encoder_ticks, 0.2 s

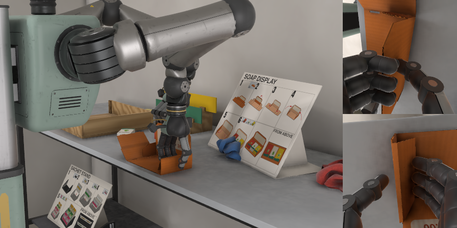R joints 107 21 -117 118 -64 5 95, 421 -75 31, -1 0 -100, 1 100 0, 31, tips 0 -25 145, 23 25 147, 0 25 147, -23 25 147. L joints 111 8 -121 83 -72 43 -20, 493 54 96, -35 0 -94, 94 0 -35, 0, tips 0 0 145, 23 -11 108, 0 -11 108, -23 -11 108. Torso joints 682. Base. Camera -469 -1183 453, 61 77 -19, 79 -62 0
3267,2283,717,3396,1319,2102,3134,31,0,-25,145,23,25,147,0,25,147,-23,25,147,3306,2143,674,2991,1224,2533,1824,0,0,0,145,23,-11,108,0,-11,108,-23,-11,108,682,0,0,2048

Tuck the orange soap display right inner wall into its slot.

3294,2291,738,3411,1299,2127,3150,30,0,-24,145,23,25,146,0,23,147,-23,24,147,3301,2143,673,2993,1228,2526,1827,0,0,-3,144,23,-11,109,0,-10,109,-23,-11,109,681,0,0,2048
